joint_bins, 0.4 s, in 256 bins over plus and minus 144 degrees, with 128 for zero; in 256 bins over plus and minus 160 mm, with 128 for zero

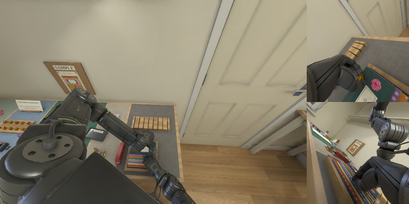R joints 11 9 -75 77 -23 7 35, 271 205 39, 17 63 -76, 20 73 65, 0, tips 8 35 101, 17 36 103, 3 42 106, -11 40 102, -23 40 92. L joints 58 56 -118 116 0 -64 115, 378 236 52, 0 -1 -100, -98 -21 0, 19, tips 13 -22 104, 20 -53 105, 5 -53 104, -8 -34 50, -18 -33 45. Torso joints 869. Base. Head 33 46. Camera 119 45 740, 58 38 -72, 54 -84 0

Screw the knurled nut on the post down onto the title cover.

128 128 128 128 128 128 128 0 128 126 129 129 130 128 128 128 128 128 128 128 128 128 128 132 134 122 128 119 148 113 0 130 107 120 127 137 124 128 135 123 128 128 125 129 128 126 128 128 128 128 128 128
